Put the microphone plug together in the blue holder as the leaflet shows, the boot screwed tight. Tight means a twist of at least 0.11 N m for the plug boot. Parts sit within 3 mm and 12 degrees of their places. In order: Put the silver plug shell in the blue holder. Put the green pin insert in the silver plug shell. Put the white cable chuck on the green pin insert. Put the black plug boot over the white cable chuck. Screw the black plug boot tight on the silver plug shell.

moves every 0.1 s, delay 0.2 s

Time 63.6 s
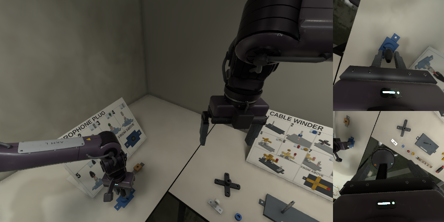C536 R541569317500600500600500500110e598499268 L456659327500600500400500490034e401558290

L500500499500446500500
L500499499500445500500
L501499499500445500500e500506499
L501500499500446501500
L501499499500445501500
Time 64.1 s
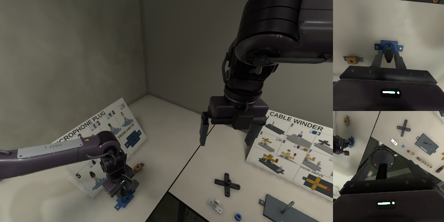C536 R541570317500600500600500500110e598499268 L456659327501600500459500409034e400563288

L500499499500445500500e501507499
L500500499500445500500e501499501
L500499499500446500500
L500499499500446500500e502498502
L500500499500449500466
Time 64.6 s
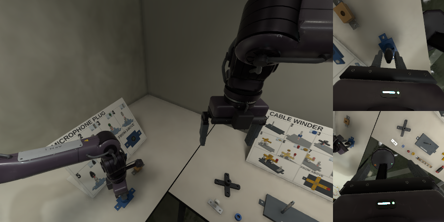C536 R541570317500600500600500500110e598499268 L456659327500600500558500418034e400565287

L501499499501468500500
hold
L500499499500499500500
hold
hold
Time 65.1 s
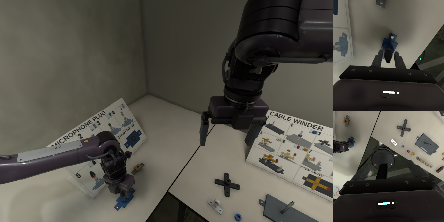C536 R541570317500600500600500500110e598499268 L456660327500600500594500465033e400566287

L500499499500504500500
L500499499500524500500e503493504
L500500499500545500500
L500500499500554500500
L500500499500556500500
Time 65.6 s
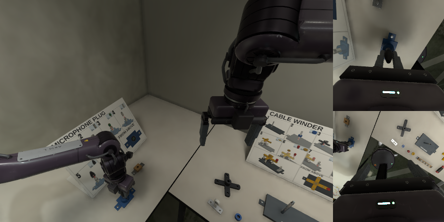C536 R541570317500600500600500500110e598499268 L456660327500600500582500442023e400563288

L500500499500557500500e505488506
L500500499501557500500
L500500499501556500500
L500500500500556500500
L500500500500557500500
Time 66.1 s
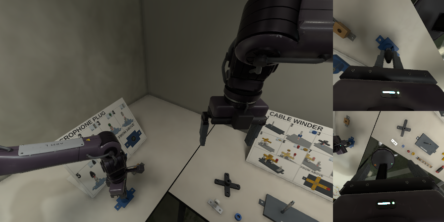C536 R541570317500600500600500500110e597499268 L456660327500600500489500401023e401558290

L500500500501557500500e507488506
L500500500501556500500
L500500500500556500500
L500500500500557500500
L500500500500557500500e507488505
